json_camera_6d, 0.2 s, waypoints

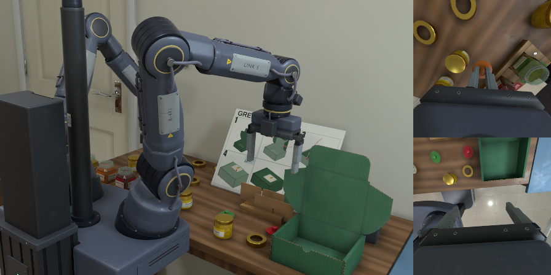R 160 60 1103, -4 95 31, 81 21 -54, 110. L -189 93 1608, -4 95 31, -10 31 -95, 14. Base. Camera 686, 4 -95 -31
{"right": {"position": [0.160, 0.060, 1.103], "rotation": [0.584, -0.230, 0.779, 0.811, 0.213, -0.545], "gripper": 0.110}, "left": {"position": [-0.189, 0.093, 1.608], "rotation": [0.995, 0.064, -0.080, -0.095, 0.305, -0.948], "gripper": 0.014}, "base": [0.000, 0.000, 0.000]}

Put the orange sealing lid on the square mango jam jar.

{"right": {"position": [0.160, 0.060, 1.103], "rotation": [0.584, -0.231, 0.778, 0.811, 0.212, -0.545], "gripper": 0.110}, "left": {"position": [-0.237, 0.068, 1.612], "rotation": [0.995, 0.068, -0.077, -0.095, 0.306, -0.947], "gripper": 0.008}, "base": [0.000, 0.000, 0.000]}
